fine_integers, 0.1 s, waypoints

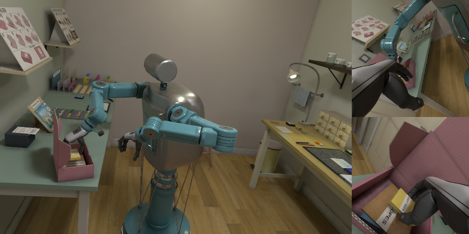R 565 63 881, 2 -9 -100, 100 6 2, 43, tips 14 14 124, 21 72 125, 4 72 125. L 354 270 974, 6 -13 -99, -42 89 -14, 61, tips 15 -9 124, 21 -84 126, 4 -84 125. Base. Camera 721 1292 1570, -46 -82 -34, -89 43 16
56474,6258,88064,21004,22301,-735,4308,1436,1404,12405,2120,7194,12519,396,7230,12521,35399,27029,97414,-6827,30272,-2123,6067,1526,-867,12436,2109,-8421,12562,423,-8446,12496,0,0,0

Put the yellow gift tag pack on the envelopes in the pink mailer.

56381,6294,85083,21273,22053,-721,2899,1550,3400,12107,2035,6052,12298,414,6615,12363,35502,27102,97416,-6791,30234,-2215,6096,1552,-879,12436,2106,-8440,12563,422,-8461,12498,-42,56,6
